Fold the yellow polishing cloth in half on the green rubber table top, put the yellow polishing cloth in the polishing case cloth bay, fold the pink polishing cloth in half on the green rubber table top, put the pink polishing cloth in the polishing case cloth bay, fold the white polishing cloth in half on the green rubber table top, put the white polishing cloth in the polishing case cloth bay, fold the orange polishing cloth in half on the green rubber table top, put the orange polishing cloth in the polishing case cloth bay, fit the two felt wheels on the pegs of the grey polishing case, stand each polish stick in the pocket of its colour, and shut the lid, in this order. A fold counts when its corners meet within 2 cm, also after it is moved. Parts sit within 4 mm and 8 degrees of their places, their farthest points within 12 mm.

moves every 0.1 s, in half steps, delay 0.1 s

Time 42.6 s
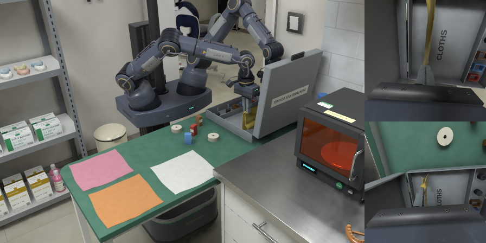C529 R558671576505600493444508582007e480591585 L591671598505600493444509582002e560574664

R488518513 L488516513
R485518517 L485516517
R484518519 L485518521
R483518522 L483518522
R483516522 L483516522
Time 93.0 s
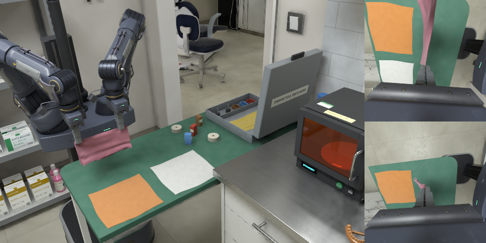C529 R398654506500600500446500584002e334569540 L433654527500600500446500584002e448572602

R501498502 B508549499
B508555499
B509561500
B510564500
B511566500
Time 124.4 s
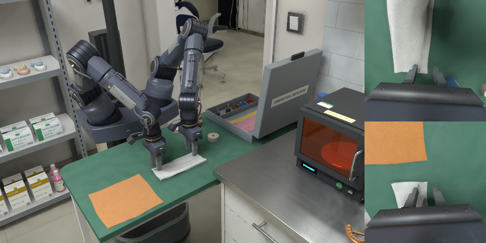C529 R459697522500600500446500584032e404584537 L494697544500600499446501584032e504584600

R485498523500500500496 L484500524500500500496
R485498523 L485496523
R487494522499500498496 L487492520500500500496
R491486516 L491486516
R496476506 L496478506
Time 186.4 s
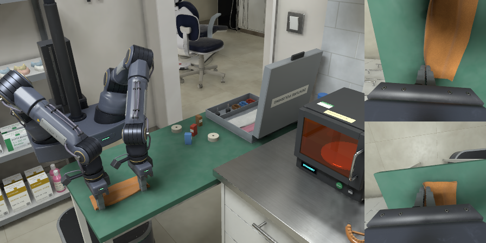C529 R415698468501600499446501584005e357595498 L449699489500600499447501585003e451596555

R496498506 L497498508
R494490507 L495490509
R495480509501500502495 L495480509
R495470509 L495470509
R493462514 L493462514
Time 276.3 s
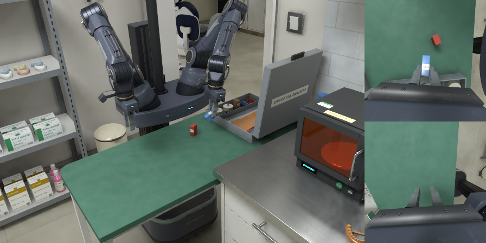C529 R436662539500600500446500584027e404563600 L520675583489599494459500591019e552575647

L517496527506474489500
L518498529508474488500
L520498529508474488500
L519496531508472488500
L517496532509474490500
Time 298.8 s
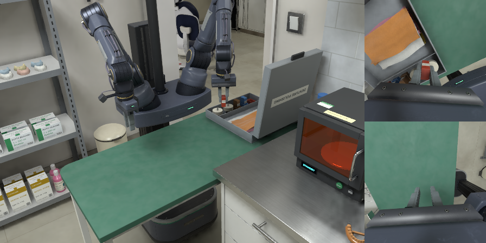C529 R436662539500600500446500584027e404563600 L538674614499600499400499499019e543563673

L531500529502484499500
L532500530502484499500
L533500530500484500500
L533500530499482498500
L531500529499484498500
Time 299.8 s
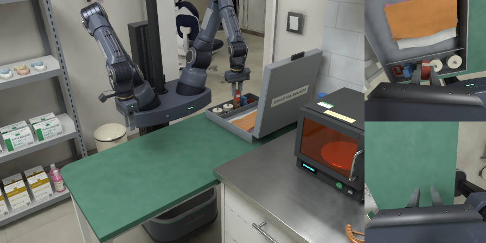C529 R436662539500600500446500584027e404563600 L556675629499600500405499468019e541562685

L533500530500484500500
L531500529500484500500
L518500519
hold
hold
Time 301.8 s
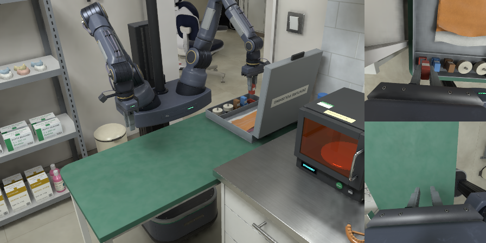C529 R436662539500600500446500584027e404563600 L576675647499600500417499445019e540562690

L507498508
L505500507
L502500506
hold
hold
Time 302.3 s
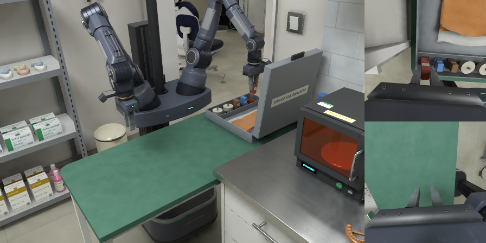C529 R436662539500600500446500584027e404563600 L578675648499600500417499445019e541562690

hold
hold
hold
L498498501
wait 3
L493504509
L488510513
L487516516
L490522513500498500500
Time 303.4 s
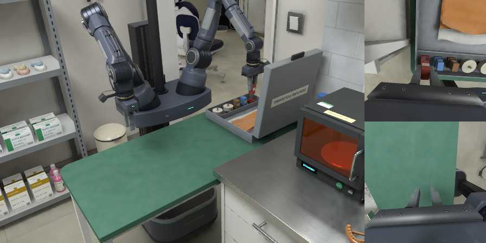C529 R436662539500600500446500584027e404563600 L576677650499600500417499445019e540562690

L495526509
L497528503
L499526503
L499522503499500498500
L498512501
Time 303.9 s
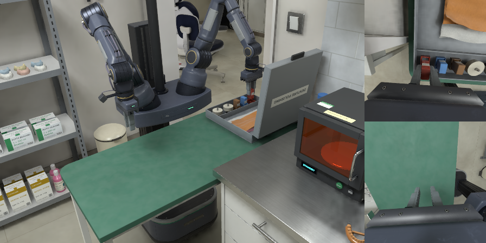C529 R436662539500600500446500584027e404563600 L575685651500600500417500444019e544563686

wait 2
L499498503
hold
L499500503
L501502502
L501506502
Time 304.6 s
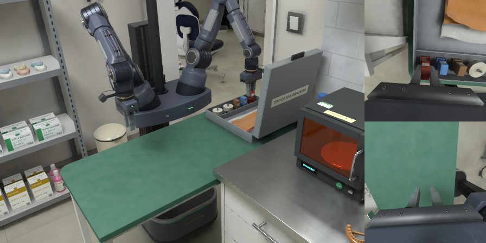C529 R436662539500600500446500584027e404563600 L575685651500600500417500444019e545564686

L498506501
L498508501
L499508503
L499508503
L499508503
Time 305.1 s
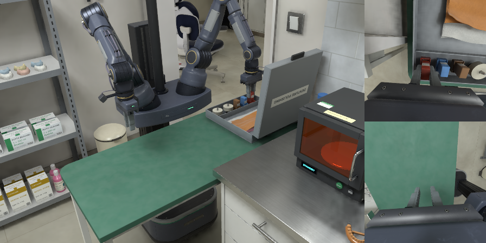C529 R436662539500600500446500584027e404563600 L575688650500600499417500444019e546564684

L499510503
L499508503
L499508503
L499508503
L499508503
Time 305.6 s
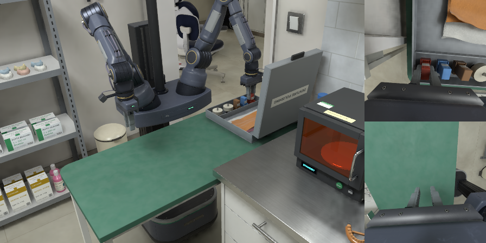C529 R436662539500600500446500584027e404563600 L575690650500600499417500444019e548565682

L499508503
L499506503
hold
L499498503
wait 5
L499500503502500499510
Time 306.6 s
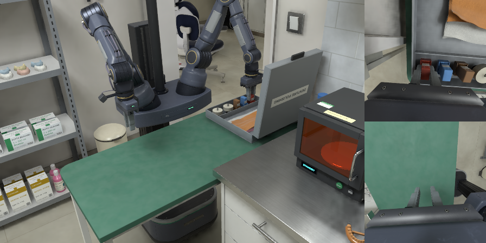C529 R436662539500600500446500584027e404563600 L576691650500600499417500444019e549565681

L497500503503500501508
hold
hold
hold
L500498500
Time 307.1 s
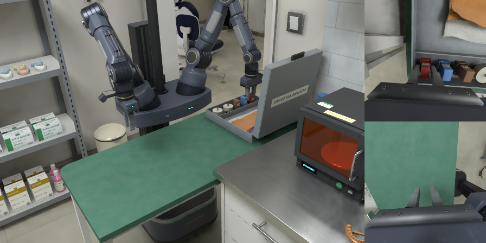C529 R436662540500600500446500584027e404563600 L575691651500600501417500444027e549565681

hold
hold
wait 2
L500496500497500499500
L502492499495500498500
L500488500
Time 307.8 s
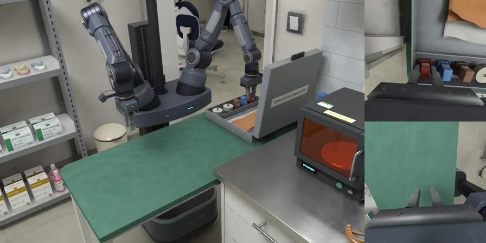C529 R436662539500600500446500584027e404563600 L575691650500600500417500444027e549565681

L499484503
L499480503
L501476502
L498474501
L498470501
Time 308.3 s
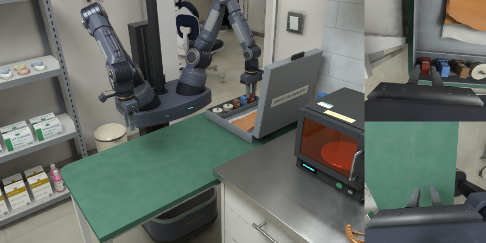C529 R436662539500600500446500584027e404563600 L576686650501600498417500444027e545563686

L498468501
L499464503
L497452503
L494440507
L488434513
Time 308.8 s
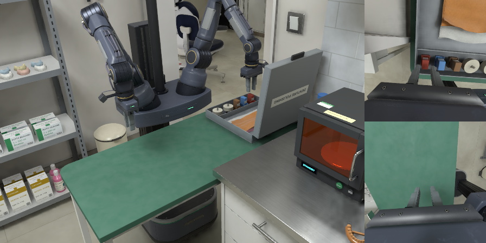C529 R436662539500600500446500584027e404563600 L575675651501600498417500444027e537561695

L480438521
L473444530503500501500
L467448535
L463452536
L464452538
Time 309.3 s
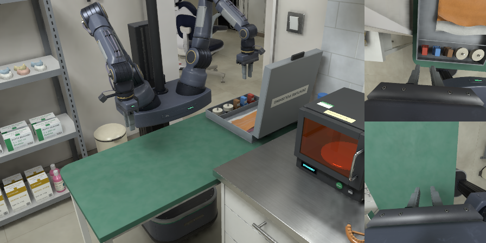C529 R436662539500600500446500584027e404563600 L569660657501600499417500444027e522562710

L464452538
L465454536
L471462529
L480476521
L491488510
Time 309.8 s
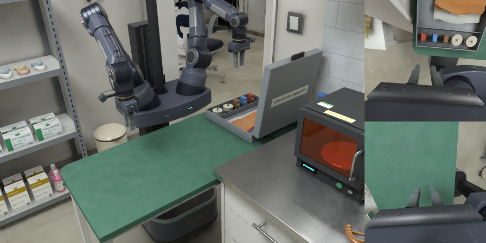C529 R436662540500600500446500584027e404563600 L560649666501600499417500444027e510567722

hold
hold
hold
hold
hold
R504498500
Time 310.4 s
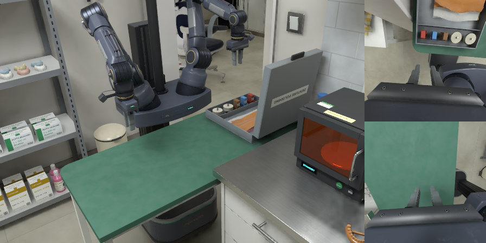C529 R436662540500600500446501584027e404563600 L560648666500600499417500444027e509567723

R511496500 L499498503
R519494499
R527492498
R537490496502500495500
R545490495507500491500
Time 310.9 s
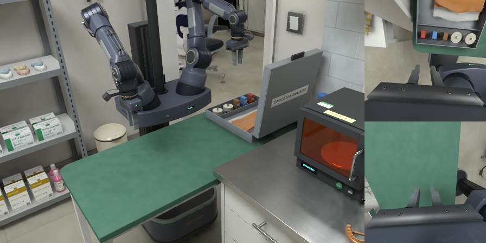C529 R442660539502600500446501584027e405564597 L560648667500600499417500444027e509567723

R554488496511500485500
R563486496514502481533
R573482494519502477500
R579480494520502475500
R582480495519502473500
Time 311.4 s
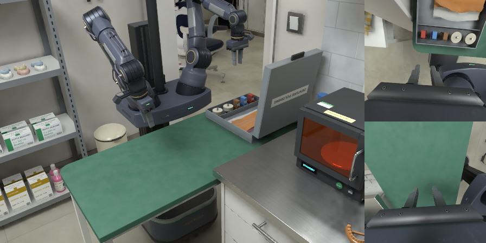C529 R460656537519597515447498585051e409567588 L560648667500600499417500444027e509567723

R582478495519502473500
R582478495519502473500
R584478494521502472500
R579478494519502473500
R581476493521502472500
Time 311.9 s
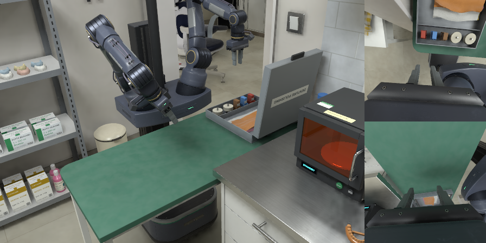C529 R480651536540586530447495585060e413572579 L560648667500600499417500444027e509567723

R579476494519502473500
R579476494519502473500
R579476494519502473500
R579476494519502473500
R581474493521502472500
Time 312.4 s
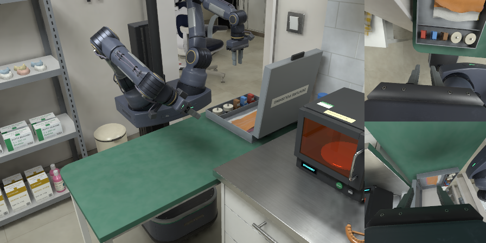C529 R502645533560567544447492585060e419581567 L560648667500600499417500444027e509567723

R581472493521502472500
R577474493519502473500
R579472494519504473500 L499500503
R579474492519504473500
R579472492521502472500
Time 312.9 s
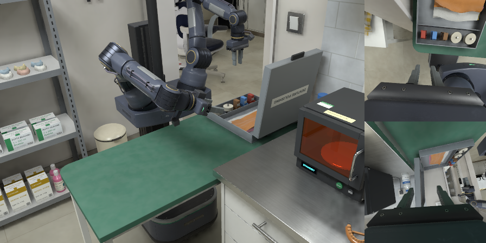C529 R526638531575538553446489584060e429597555 L560648667500600499417500444027e509567723

R576474496519502473500
R580474500521502472500
R577476510519502473500
R575478520519502473500
R564482526515504479500
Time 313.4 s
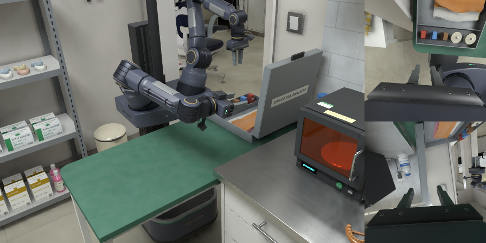C529 R546632532582509557444487582060e441611549 L560648667500600499417500444027e509567723

R558488531511502485500
R547490531
R539496528
R529496523500502500500
R523498521
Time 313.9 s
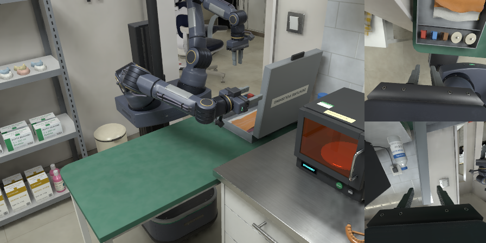C529 R558630538582500557444487582060e447614550 L560648667500600499417500444027e509567723

R517496515
R511498511
R504498505
hold
hold
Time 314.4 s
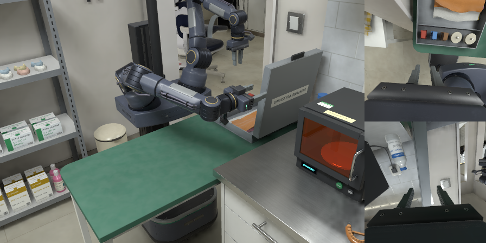C529 R562630541583500556444486582060e449614551 L560648667500600499417500444027e509567723

R499498503
hold
hold
R496498501
hold
R496498500
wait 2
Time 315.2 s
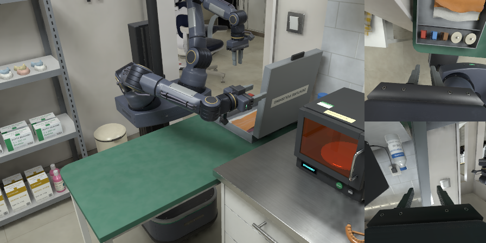C529 R562630541583500556444486582060e449614551 L560648667500600499417500444027e509567723

hold
R506498509500500500496
R515498516500500500490
R523498519
R524498518502500499483
R524498518
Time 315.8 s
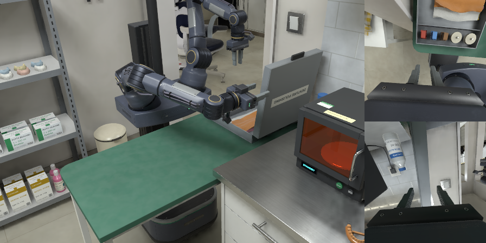C529 R566630544583500556444486582060e452615551 L560648667500600499417500444027e509567723

R523498519500500500477
R522498517
R519500514
R511500511
hold
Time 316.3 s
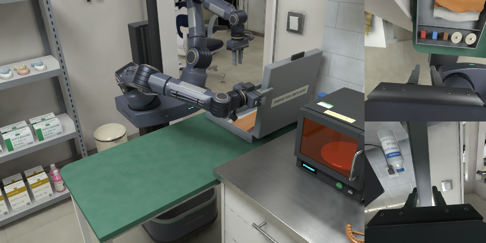C529 R572630548583500556444486582037e456615553 L560648667500600499417500444027e509567723

hold
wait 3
R496498500
hold
hold
hold
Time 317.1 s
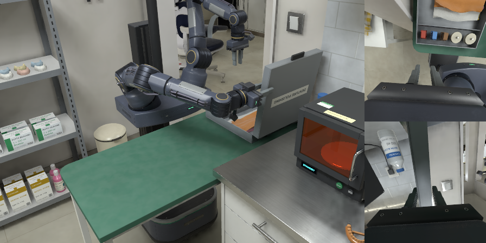C529 R572630548583500556444486582037e456615553 L560648667500600499417500444027e509567723

hold
R497496503499500498500
R497496503497500497500
R494496507494500496500
R491496510494500496500
R492496512495500498500
R492496512497498497500
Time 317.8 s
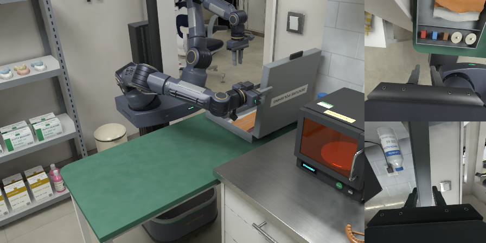C529 R571629549583500556444491582037e454614552 L560648667500600499417500444027e509567723

R492496512496498495500
R492496512494500496500
R492496512494500496500
R491496510497500497500
R491496510497500497500
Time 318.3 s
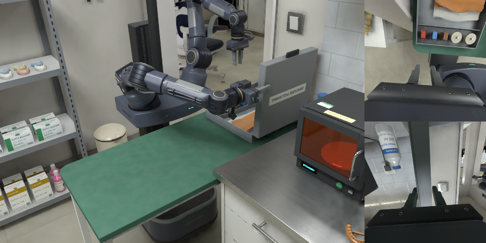C529 R569629552583500556444496582037e451612552 L560648667500600499417500444027e509567723

R490498513495500498500
R492498512494500496500
R491498510494500496500
R491496510494500496500
R490496513e494488502
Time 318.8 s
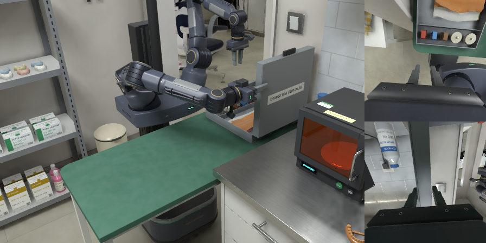C529 R567629554583500556444501583037e449611552 L560648667500600499417500444027e509567723

R490498513497500497500
R492498512494500496500
R491498510494500496500
R491498510495498498500
R491498510497500497500
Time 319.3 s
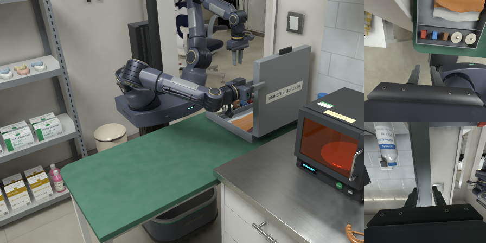C529 R565628557583500556444507582037e446609552 L560648667500600499417500444027e509567723

R492498512496500495500
R490498513494500496500
R492500512495500498500
R492500512495500498500
R491500510494500496500
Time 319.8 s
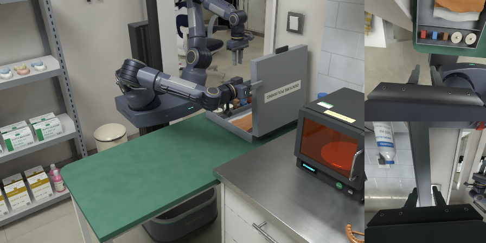C529 R564628560583500556444512582037e444608551 L560648667500600499417500444027e509567723

R491498510
R490498513497500497500
R490498513494498496500
R492500512494498496500
R492500512495500498500
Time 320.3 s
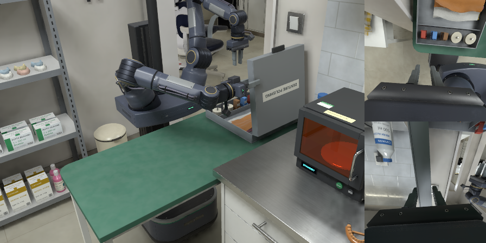C529 R562629562582500557444517581037e441607551 L560648667500600499417500444027e509567723

R491500510495500498500
R491498510494500496500
R491500510496500495500
R492500512497500497500
R492502512495500498500
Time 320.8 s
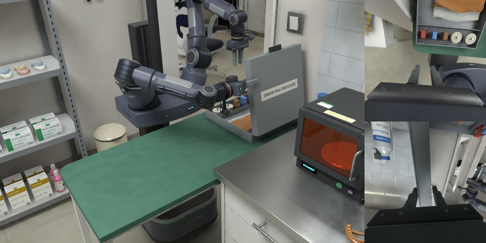C529 R560629565582500557445522580037e439607551 L560648667500600499417500444027e509567723

R492500512494500496500
R491500510494498496500
R491500510
R492500512497500497500
R492502512494500496500
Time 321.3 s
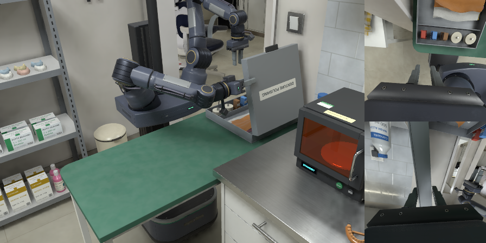C529 R558629567582500557445527579037e437607551 L560648667500600499417500444027e509567723

R492502512495498498500
R491502510495498498500
R492500512495498498500
R492500512495498498500
R492500512494498496500
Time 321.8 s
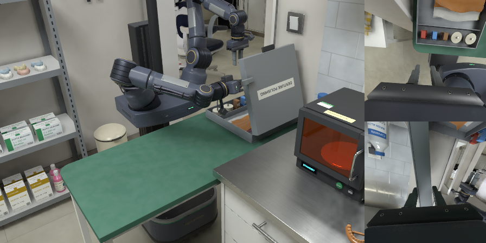C529 R557630570581501558445533577037e435606551 L560648667500600499417500444027e509567723

R491502510494498496500
R491502510495498498500
R491502510495498498500
R495500509
hold
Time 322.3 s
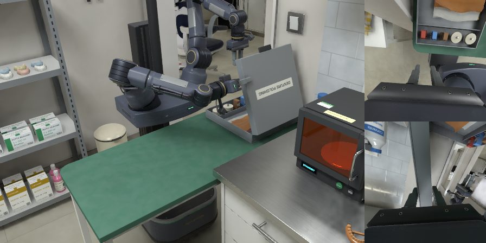C529 R555631572580501559444537574037e434606550 L560648667500600499417500444027e509567723

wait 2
R496500501
hold
R496500506496498500500
R494502511493496499500
R490506517490494497500
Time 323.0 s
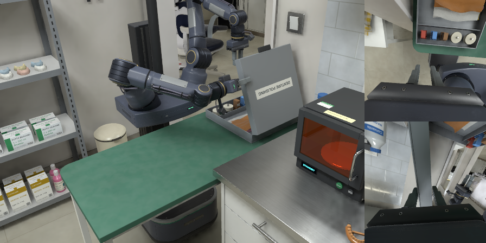C529 R555631573580502560444539573037e434606551 L560648667500600499417500444027e509567723

R486508519490494497503
R483508522488494496500
R482510524483492496505
R481514529481488497500
R480516532481488497500
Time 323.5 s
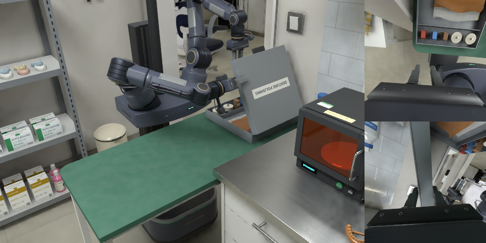C529 R551634578576507565441549564042e433605551 L560648667500600499417500444027e509567723

R480518532480488497500
R480518532478486498504
R480520530478486498500e506480510
R481522529478486500500
R483522526478488500500
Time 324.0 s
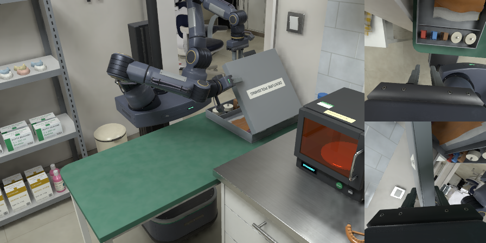C529 R546639586568519571435561546046e433600553 L560648667500600499417500444027e509567723

R483522528477488501505
R483524526477488501500
R483526526477488501500
R484528526477488503500
R485526523477488503505
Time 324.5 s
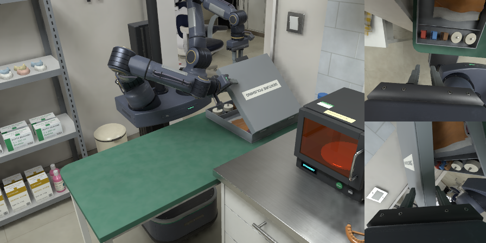C529 R542647593560535572431568524051e435596556 L560648667500600499417500444027e509567723

R487526522477490503500
R487530522477492503503
R487530522477492501500
R488530520477492501500
R488530520477494501500
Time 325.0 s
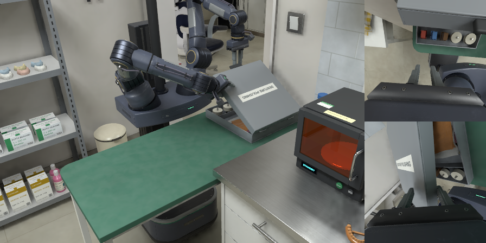C529 R539655599553551568428569503060e437591560 L560648667500600499417500444027e509567723

R490530519477494501504
R490530519478496500500
R491530516482496499500
R493528514484496498500
R493528514482498499500
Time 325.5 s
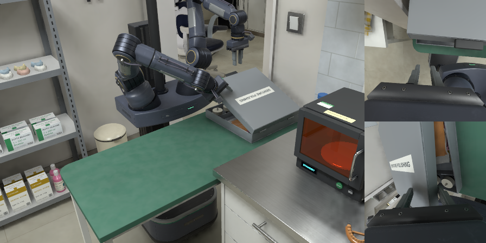C529 R537662603550563560428569488064e439587563 L560648667500600499417500444027e509567723

R494526513484500498500
R494526513486500497500
R494524511488500496500
R495520509490500496500
R497518508491500495500
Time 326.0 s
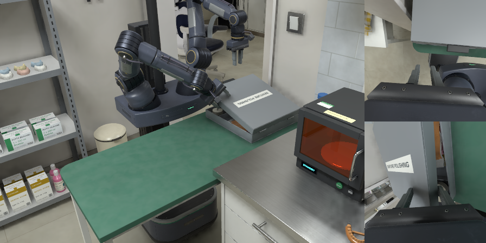C529 R535671605551570550430568476064e442585565 L560648667500600499417500444027e509567723

R496518506491500495500
R496516506493500494500
R498512505494500496500
R498510505494500496500e501510491
R498508505
